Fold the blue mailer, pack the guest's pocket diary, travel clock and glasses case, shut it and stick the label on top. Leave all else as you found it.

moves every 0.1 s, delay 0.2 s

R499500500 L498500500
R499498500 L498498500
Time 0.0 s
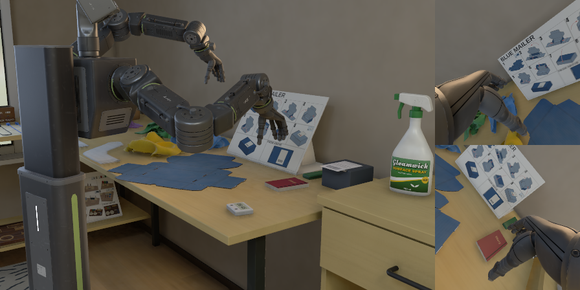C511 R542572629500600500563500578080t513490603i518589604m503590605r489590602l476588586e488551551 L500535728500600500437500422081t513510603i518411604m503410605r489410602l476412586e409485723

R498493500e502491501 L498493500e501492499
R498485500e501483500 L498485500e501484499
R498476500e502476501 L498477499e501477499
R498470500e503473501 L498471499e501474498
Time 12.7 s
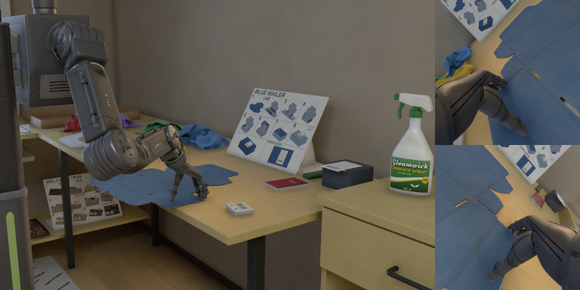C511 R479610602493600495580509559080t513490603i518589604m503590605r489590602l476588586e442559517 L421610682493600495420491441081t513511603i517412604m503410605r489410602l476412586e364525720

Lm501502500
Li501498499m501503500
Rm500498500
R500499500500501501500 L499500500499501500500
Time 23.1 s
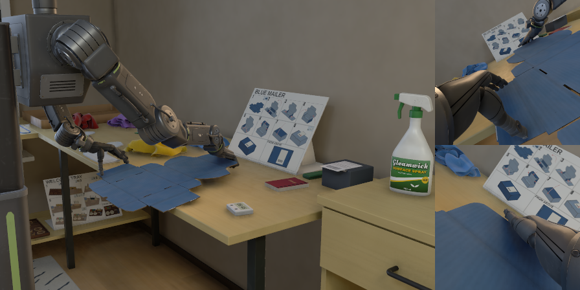C511 R506612688492596528571486569000t554581567i519548573m504549577r490546573l475542562e461557593 L410609684540591493422529445081t512513602i518412605m504410605r489410602l476412586e338527716

R482445488503489500500 L503506501490500514500t500497501m499500500
R478441484503487500500 L502506500493500509500t499497501
R473443481503487500500 Lt499496501
R468446477503487501500
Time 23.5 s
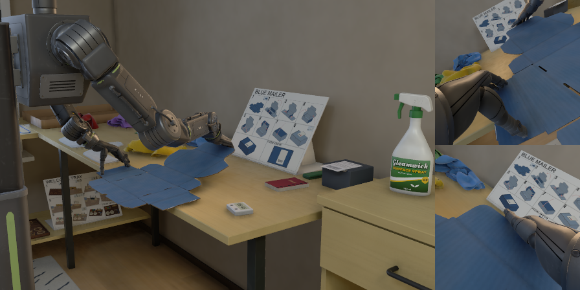C511 R500595686490595530564483575000t554581567i519549574m504550578r490546574l475543564e464559583 L410610685525595482419510442081t512512602i518412605m504410605r490409602l476412586e339523718

R464449474503486501500 Lt501495502
R460454471503486501500e511497468 Lt501494502m498501501r499502501
R457460469503486501500 Lt502494502m497502501
R454466467503486501500 Lt502493502
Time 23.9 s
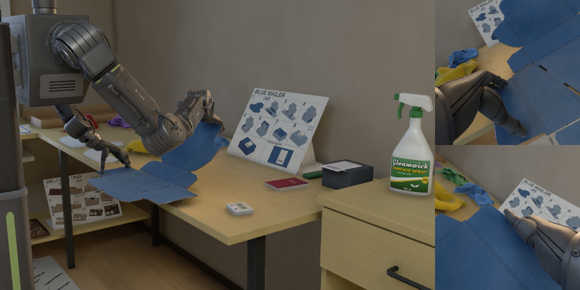C511 R489575678485594531551480584000t554581567i519549574m504550578r490546574l475543564e468559572 L411610685523595480419507442081t511512603i518412605m505410605r490409602l476412586e339523718

R451471466503486502500
R448477465503486502500 Lr499503501
R446483463503485502500 Lt502492502
R445490462504482502500 Lm497502501
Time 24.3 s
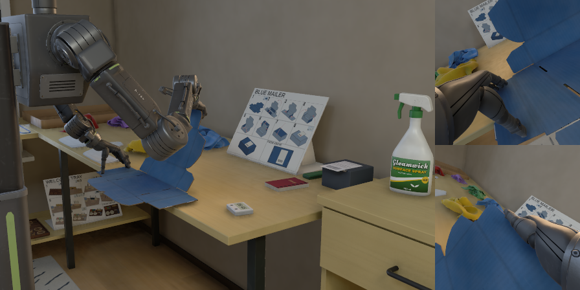C511 R473563666480592533537476590000t554581567i519549574m504550578r490546574l475543564e468560560 L411610685523595480419507442081t512511603i518412605m504410605r490409602l476412586e339523718

R445497462505478503500 Lt503492503r499503501
R445504463506473503500i499499500 Lt503491503m497503501
R446511463507470504500 Lr499503501
R447517464507468505500 Lm497503500
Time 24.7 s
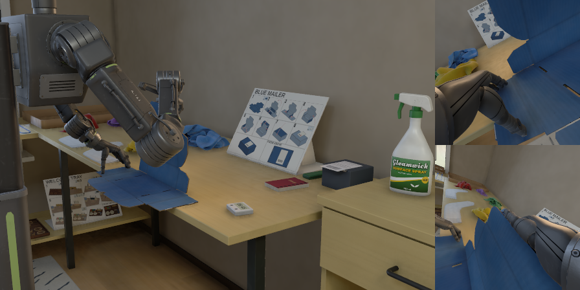C511 R453559652471590532517472595000t554581567i519549574m504550578r490546574l475543564e466560547 L411610685523595480419507442081t512511603i518412605m504410605r489409602l476412586e339523718

R449523465507467506500 Lm497503500r499503500
R451529467507469506500
R454534469506473505500
R457538472504479505500
